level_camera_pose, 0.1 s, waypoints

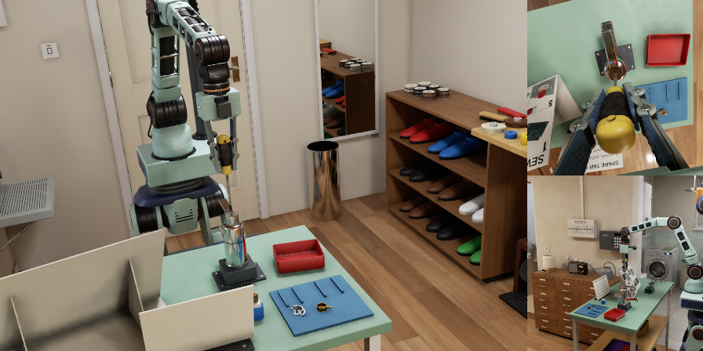R -138 506 1365, 0 100 -1, 93 0 36, 28. Base. Camera 838, -3 37 93, 100 8 0
R465627591500600499593500536028 B500500500

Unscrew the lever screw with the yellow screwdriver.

R466627591500600499595500469019
